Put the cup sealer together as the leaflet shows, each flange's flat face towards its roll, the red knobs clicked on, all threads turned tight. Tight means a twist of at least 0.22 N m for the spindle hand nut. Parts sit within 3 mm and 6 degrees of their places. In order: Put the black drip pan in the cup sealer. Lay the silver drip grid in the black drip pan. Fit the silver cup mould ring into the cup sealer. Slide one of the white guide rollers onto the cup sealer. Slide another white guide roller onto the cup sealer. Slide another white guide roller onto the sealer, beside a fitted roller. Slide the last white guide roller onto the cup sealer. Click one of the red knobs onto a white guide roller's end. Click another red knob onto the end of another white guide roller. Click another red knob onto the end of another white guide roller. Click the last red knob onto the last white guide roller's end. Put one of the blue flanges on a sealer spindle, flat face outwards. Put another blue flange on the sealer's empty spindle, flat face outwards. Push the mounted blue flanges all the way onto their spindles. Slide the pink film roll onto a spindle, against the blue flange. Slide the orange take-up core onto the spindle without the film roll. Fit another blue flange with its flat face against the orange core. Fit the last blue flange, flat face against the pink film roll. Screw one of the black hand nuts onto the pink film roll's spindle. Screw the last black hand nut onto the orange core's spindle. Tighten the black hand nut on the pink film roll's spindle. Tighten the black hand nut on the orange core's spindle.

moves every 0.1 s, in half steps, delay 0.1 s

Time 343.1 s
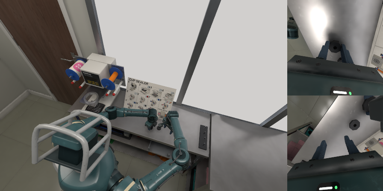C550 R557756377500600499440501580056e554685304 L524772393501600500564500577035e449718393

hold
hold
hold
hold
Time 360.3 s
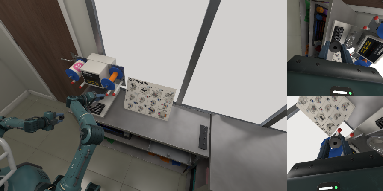C550 R436695409558553562436577494034e450649318 L367714380520571567517430569034e288702357

hold
hold
hold
R500500500501500503500 L500496509503500499500
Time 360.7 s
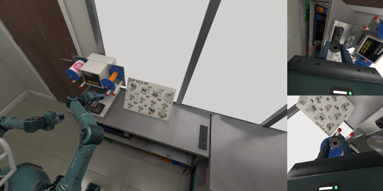C550 R436695409558553562436577494034e450649318 L367714380520571567517430569034e288702357

R500500500501502507500 L499492522507500499500
R500502500500502513500 L498486542514500496500
R499504502500504521500 L496480562519502494500
R499504502501506528500 L494474583524502493500
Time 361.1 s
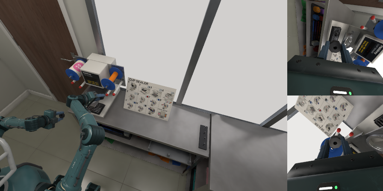C550 R436695409556556561432573494034e451649318 L367713384521567571516426565034e287702357

R496504503500506534500 L493466601532502492500
R496504503500506538500 L494462608535502489500
R497504501500506538500 L493462610537502490500
R497504501500508538500 L494460613537502490500
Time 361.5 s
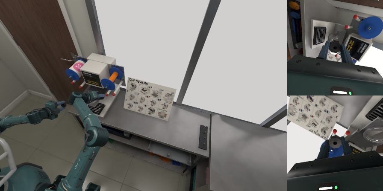C550 R435696410544568559417555498034e455652317 L366706404525550583512413548034e281702355

R495504502501508537500 L495460611537502490500
R494502503501508537500 L492458612537502490500
R495502504501506537500 L492460607535504489500
R496502503502506539500 L494464595533502490500e512504504
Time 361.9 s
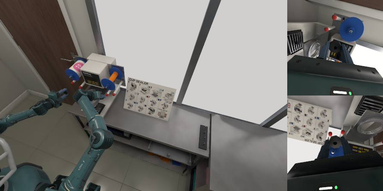C550 R434697410527578557405530503034e460655316 L364698428529524593506403524034e280704354

R495502502502508539500 L497468582529502493500e521506507
R495502502500508538500 L499476561522502493500e522510505
R495500502501506537500 L498484542514502494500
R496500503501506537500 L500492521
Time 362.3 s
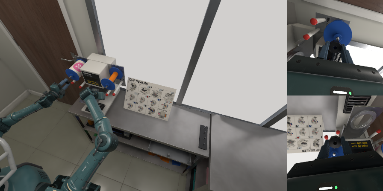C550 R433697411507582557400502509034e465659314 L363691446531504595501400504034e284706355

R496498503500508538500 L500496509503500499500
R495500504500508538500 L499496502
R494500503499508536500
R495498502498510538500
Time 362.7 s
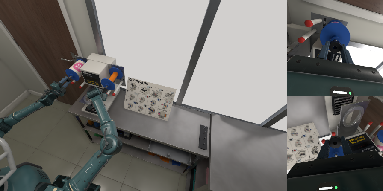C550 R432697411487581557404475514034e470664313 L363690449532500595500400500034e285706355

R495498502496510537500
R496498503494512536500 L500500500
R495500502490512535500
R495498502490512535500
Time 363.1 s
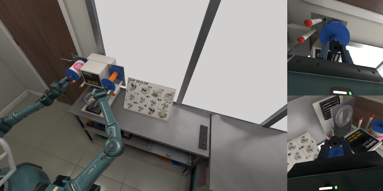C550 R431697412470577556416451523034e473669312 L363690449532500595500400500034e285706355

R495498502490514535500
R497496501490514535500
R497498501491514534500
R496498503491514534500
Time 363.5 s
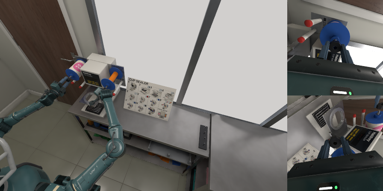C550 R430696412456572554434433535034e475673312 L363690449532500595500400500034e285706355

R496498503490512535500e506514497
R496496503490512535500
R496496503491514534500
R496496503490514535500
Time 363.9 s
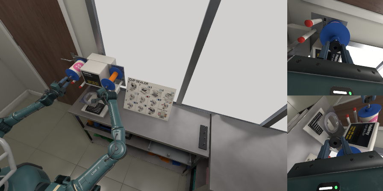C550 R429696413444563554457422546034e476676311 L363690449532500595500400500034e285707356

R496496503490514535500
R498496504491514534500
R498496504490512535500
R498494504490512535500
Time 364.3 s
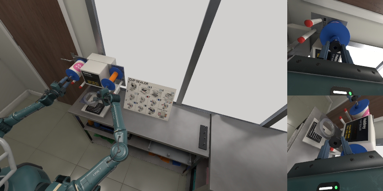C550 R429695413436552557483418555034e478681310 L363690449532500595500400500034e285707356

R498496504490514535500
R498494504490514535500
R501496503490514535500
R501496503491512534500
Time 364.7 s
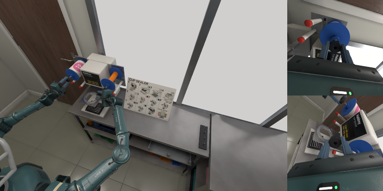C550 R428694414430538560510422561034e480686309 L363690449532500595500400500034e285707356

R498496504491512534500
R500494504488512535500
R501496503488512535500
R501494503488512535500
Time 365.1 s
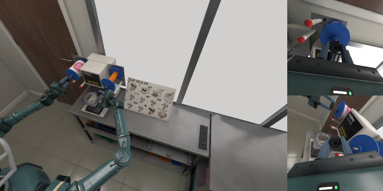C550 R428693415428525565535432565034e482690307 L363690449532500595500400500034e285707356

R500496504488512535500
R500496504488512535500
R503496504488512535500
R503496504488512535500
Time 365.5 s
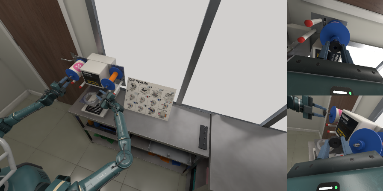C550 R428692416429512569556450566034e483695305 L363690449532500595500400500034e285707356

R503496504488512535500e506510489
R502496505487512536500
R504496505486512534500
R503498504486512534500
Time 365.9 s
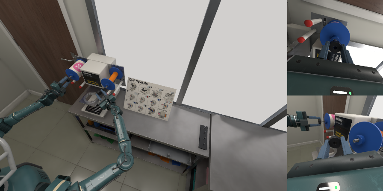C550 R429691417434501575572473564034e484697303 L363690449532500595500400500034e285706355

R504496505488512535500
R503498504488512535500
R503498504488512535500
R504498505488512535500
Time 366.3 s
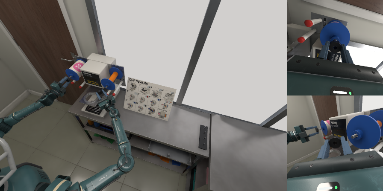C550 R429690418442493581581498558034e484701302 L363690449532500595500400500034e285707355

R504498505488512535500
R504496505488514535500
R504498505490514535500
R504498505490514535500
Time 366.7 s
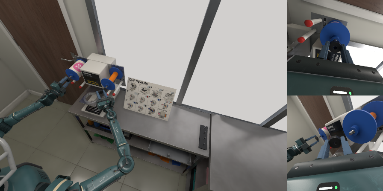C550 R430690419453487587584524549034e483706302 L363690449532500595500400500034e285707355

R506498506491514534500
R506498506493514535500
R508500506494516536500
R506498506495516534500
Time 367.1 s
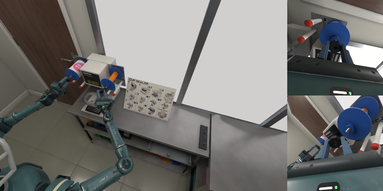C550 R432689420466482592579548538034e481713302 L363690449532500595500400500034e285706355

R506498506495516534500
R506498506494516533500
R508500506493516535500
R508500506494516536500
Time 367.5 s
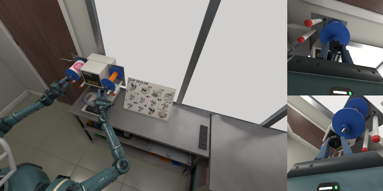C550 R433689421482480596568569527034e475721304 L363690449532500595500400500034e285706355

R506502506495518534500
R506502506495518534500
R507502504494516536500
R507502504493516535500
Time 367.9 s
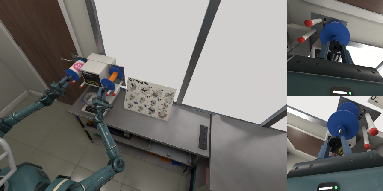C550 R435689422500481598551585516034e467728308 L363690449531500595500400500034e285706355

R507502504494516533500
R506502506495516534500
R506504506494516536500
R505502503494516533500
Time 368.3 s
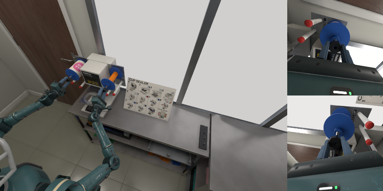C550 R436690423515488598529596508034e458732312 L363690449531500595500400500034e285707355

R505502503495516531500
R505502503495514527500
R503502504496510520500
R502500501
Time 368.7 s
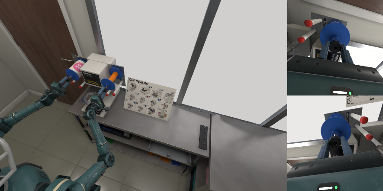C550 R438690424529498596505600501034e449733317 L363690449531500595500400500034e285707355

R500500500500502504500
hold
hold
hold
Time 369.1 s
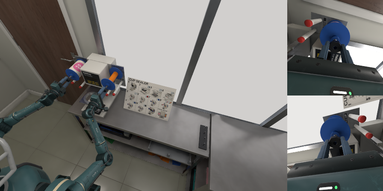C550 R438690424531499595501600501034e448733317 L363690449532500595500400500034e285707355

hold
hold
L502500501
hold
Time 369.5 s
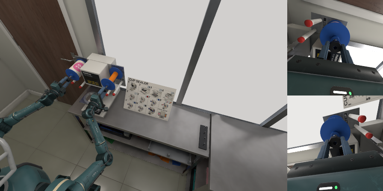C550 R438690424530499595501600501034e448733317 L363690449532500595500400500034e285707355

hold
hold
hold
R500500500499500502500
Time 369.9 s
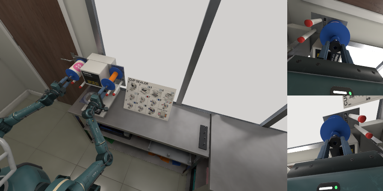C550 R438690424530499595501600501034e448733317 L363690449531500595500400500034e286707356

R500500500498502504500
hold
hold
hold
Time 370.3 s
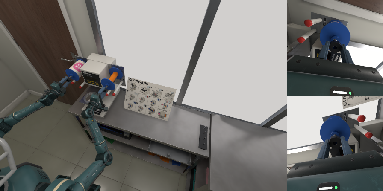C550 R437690424531500595500600500034e447733317 L363690449532500595500400500034e286706356

hold
R502500501
hold
R503500499
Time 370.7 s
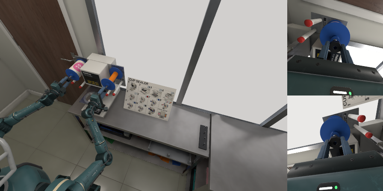C550 R438690424531500595500600500034e447733317 L363690449532500595500400500034e286707356

hold
hold
hold
hold
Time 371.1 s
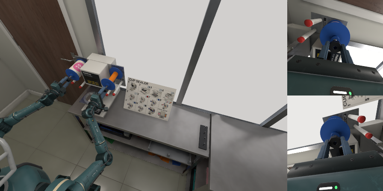C550 R438690424531500595500600500034e448733317 L363690449532500595500400500034e286707356

Re514492499
Re538474500
R500498500e555458500
Re556448501
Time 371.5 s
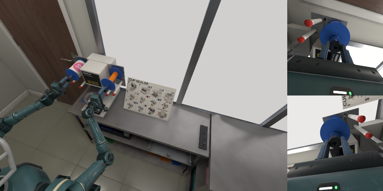C550 R438691424531500595500600500034e454728317 L363690449532500595500400500034e286707356

Re553446499
Re547446498
Re541442499
Re537440499
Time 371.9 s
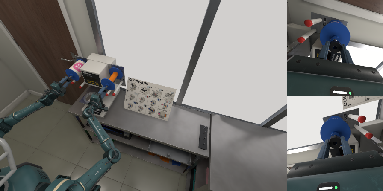C550 R438691424531500595500600500034e462720317 L363690449532500595500400500034e286707356

R500498500501500498500e532438499
Re525440500
R500500500500500500500
Re507482499
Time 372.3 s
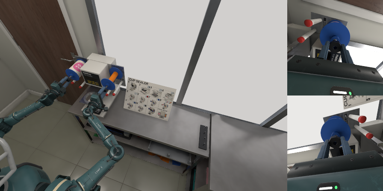C550 R438690424531500595500600500034e469707317 L363690449531500595500400500034e286706356

hold
hold
hold
hold
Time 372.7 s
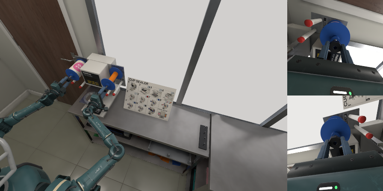C550 R438691424531500595500600500034e470705317 L363690449532500595500400500034e286707356

hold
hold
hold
hold
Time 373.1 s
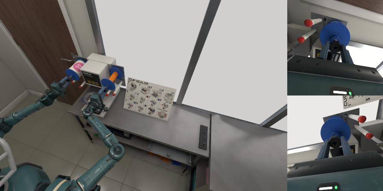C550 R438691424531500595500600500034e469705317 L363690449532500595500400500034e286707356

hold
hold
hold
hold
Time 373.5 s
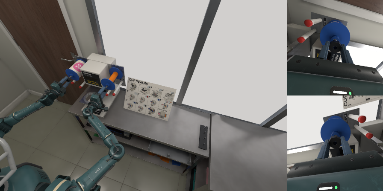C550 R438691424531500595500600500034e469705317 L363690449532500595500400500034e286707356

hold
hold
hold
hold
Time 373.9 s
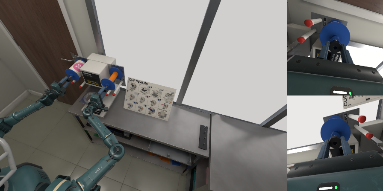C550 R438691424531500595500600500034e469705317 L363690449532500595500400500034e286707356

hold
hold
hold
R501500503
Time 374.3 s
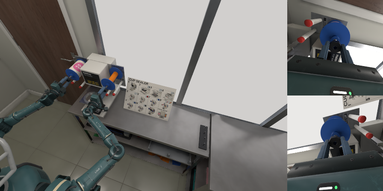C550 R438691424531500595500600500034e469705317 L363690449532500595500400500034e286707356

R502500505 L502500505
R501500510 L501500510500498500500
R504500514 L504500514
R507500517 L507500517
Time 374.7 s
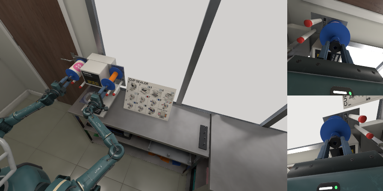C550 R438691425531500595500600500034e469705318 L363690450531500595500400500034e286706356

R507500520 L507500520
R506500519 L507500520
R504500514 L504500514
R502500508 L503500506
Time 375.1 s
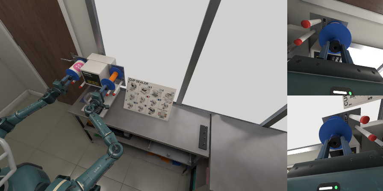C550 R439691429531500595500600500034e467704319 L364690454530500595500400500034e290706357

hold
L503500504
hold
hold
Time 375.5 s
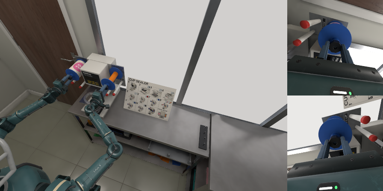C550 R439691430531500595500600500034e467704320 L365690454531500595499400500034e290706357

hold
R503500504514500542500 L503500504514500542500
R503500504527500580500 L503500504527500585500
R502500505533500599500 L503500504534500605500
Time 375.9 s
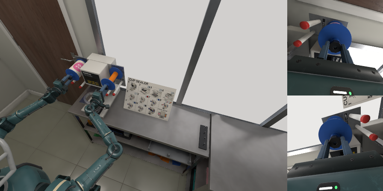C550 R439691430531500595489599503034e466706320 L365690454531500595510401497034e290704357

R500500504533500599500e472548501 L503500504534500607500e491434504
R500500504535500600500 L503500504535500608500
R501500503535500600500 L504500502534500607500
R501500503535500600500 L504500502534500607500
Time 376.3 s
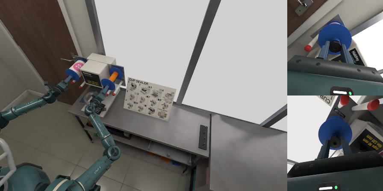C550 R439691430531500595427564524034e461717320 L365690454531500595575439475034e287692358

R501500503535500600500e453546502 L504500502535500608500
R501500503534500602500 L504500502535500608500
R501500503534500602500 L504500502535498608500e521432495
R501500503535500600500 L504500502534498605500
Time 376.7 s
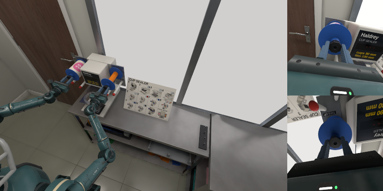C550 R439691430531500595405493531034e451727320 L365690454531500595594515469034e288680358

R501500503535500600500e433534502 L504500502535498608500
R501498503535502600500 L502500501534498607500e523458494
R501498503535502600500 L502500501534498607500e516472495
R501498503535502600500 L502500501536498606500e515480497
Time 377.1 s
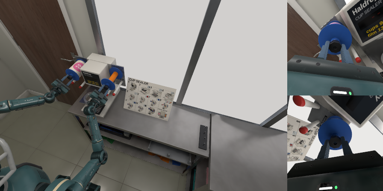C550 R440690430532500595436426521034e437735320 L365690454531501595555582482034e293668356

R501500503531502594515 L502500501533498599515e521474495
R501500503520502561500 L502500501520498563500
hold
R501500498503500504500 L500502500501500503500
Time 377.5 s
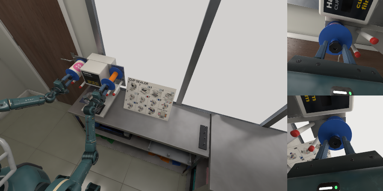C550 R440690430532500595491400503047e423737320 L365690455531501595493600502049e296663355

R501500498499500493500 L500502500498500495500
R500500500486500458500 L500502500486500458500
R500498500474500422500 L500500500475500420500
R500500500468500403500e580484500 L497500501469500402500
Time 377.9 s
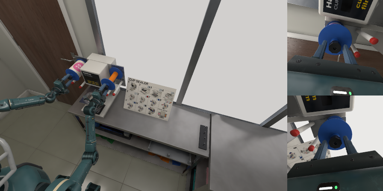C550 R440690430532500595481402506049e425737320 L365690455531501595503600498049e295665356

R500500500465500400500 L500498500468500399500
R502500501465500397500 L500498500466500398500
R500500500466500398500e573464499 L498498499466500398500
R500502500467500401500 L497500501468500399500
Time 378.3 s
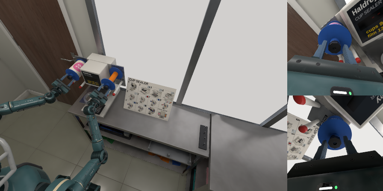C550 R440690430532500595421444526049e441733320 L365690455531501595569569477049e290677358

R500500500465500400500 L500500500468500399500
R500500500465500400500 L499500502468500399500
R500500500465500400500e553448499 L497500501468500399500
R500500500465500400500 L498500499468500399500
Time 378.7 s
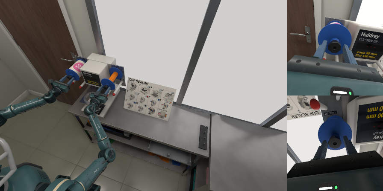C550 R439691430532499595409528531049e457721320 L365690455531500595594488469049e288692358

R502498501465500400500 L500500500468500399500
R500500500465500400500 L502500501468500399500
R500500500465500400500e533442497 L500500500468500399500
R498500499465498397500 L501500498468500399500
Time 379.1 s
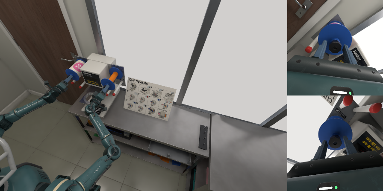C550 R440691430532500595446582518049e463713320 L365690455531500595566428479049e289702358

R500498500466500398500 L500500500468500399500e522550493
R500500500465500400500 L502502501468500399500
R500500500464500401500 L500500500467500401500
R500498500465500400500 L500502500466500398500
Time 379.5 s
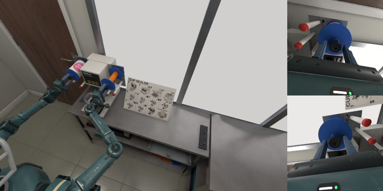C550 R440691430531500595517598494049e467702320 L365690455531500595499400500049e294713356

R498498499467500401500e508444498 L500500500468500399500
R500500500466500398500 L500502500468500399500
R500500500465500400500 L501500498467500401500
R499500502465500400500 L503500499467500401500
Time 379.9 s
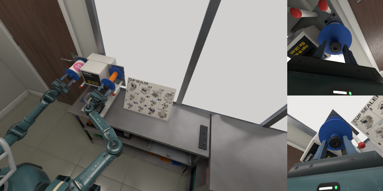C550 R440691430531500595578556474049e469690320 L365690455531500595431431522049e303724353

R499498502469500406500e493448501 L502500501469500406500
R500500500479500441500 L500500500481498442500
L500500500493498478500
hold
